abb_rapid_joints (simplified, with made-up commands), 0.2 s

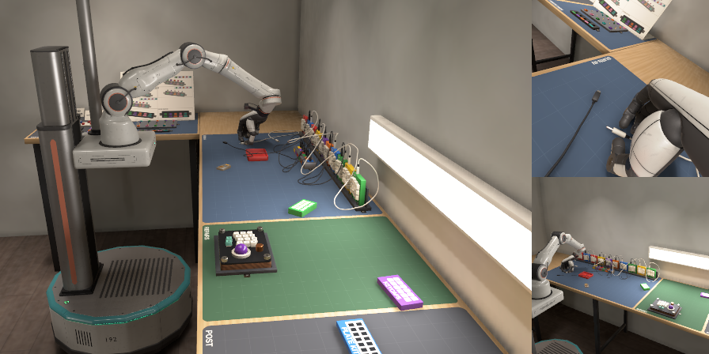R joints -15 57 68 -117 -90 98, 597 275 -3, -19 -7 -98, -36 93 0, 9, tips 24 45 154, 25 88 156, 9 62 105, -14 57 94, -31 55 84. Torso joints 498. Base. Camera 420 -1955 659, 12 93 -35, 99 -12 1
MoveAbsJ [-15.1,56.6,68.1,-116.5,-89.5,97.8], v10, fine, tool0;
g_MoveTo 8.6;
Set_thumb [24.1,45.0,154.1];
Set_index [24.8,88.1,156.4];
Set_middle [9.1,61.7,105.0];
Set_ring [-13.7,57.2,93.9];
Set_little [-30.6,55.1,84.2];
Set_torso [498.4];
Set_base [0.0,0.0,0.0];

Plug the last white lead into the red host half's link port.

MoveAbsJ [-15.1,56.7,68.1,-116.5,-89.4,97.7], v10, fine, tool0;
g_MoveTo 3.7;
Set_thumb [24.1,50.0,154.0];
Set_index [24.9,83.0,156.3];
Set_middle [8.8,62.1,104.7];
Set_ring [-13.8,57.2,94.0];
Set_little [-29.8,55.5,83.4];
Set_base [0.0,-0.1,0.0];
